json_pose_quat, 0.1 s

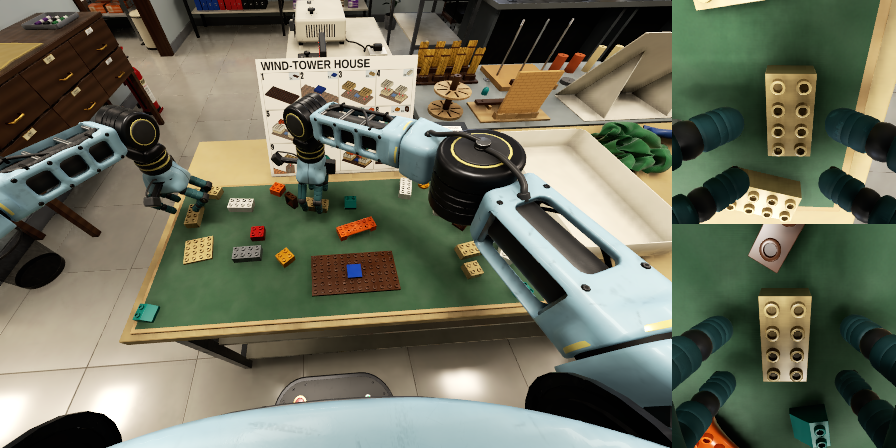R 564 19 52, 0 0 -100, 98 -22 0, 58, tips 19 -36 131, 19 39 131, -19 40 131, -19 -38 131. L 547 331 55, 1 0 -100, -4 100 0, 37, tips 19 27 111, 19 -26 111, -19 -26 111, -19 27 111. Base. Head -4 54. Camera 128 -3 533, 58 -4 -81, -7 -100 0
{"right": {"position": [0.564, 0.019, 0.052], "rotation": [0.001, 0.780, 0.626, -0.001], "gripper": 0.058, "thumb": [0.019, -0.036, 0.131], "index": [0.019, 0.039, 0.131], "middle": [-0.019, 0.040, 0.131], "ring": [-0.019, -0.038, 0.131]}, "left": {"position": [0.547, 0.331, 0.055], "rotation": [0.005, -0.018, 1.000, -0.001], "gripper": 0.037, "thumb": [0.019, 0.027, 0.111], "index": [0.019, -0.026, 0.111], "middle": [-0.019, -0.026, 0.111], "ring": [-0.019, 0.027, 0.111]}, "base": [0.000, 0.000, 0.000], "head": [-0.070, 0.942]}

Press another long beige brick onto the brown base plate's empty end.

{"right": {"position": [0.565, 0.019, 0.049], "rotation": [-0.001, 0.781, 0.624, 0.001], "gripper": 0.045, "thumb": [0.019, -0.031, 0.131], "index": [0.019, 0.031, 0.131], "middle": [-0.019, 0.032, 0.132], "ring": [-0.019, -0.030, 0.131]}, "left": {"thumb": [0.019, 0.027, 0.112], "index": [0.019, -0.027, 0.112]}}
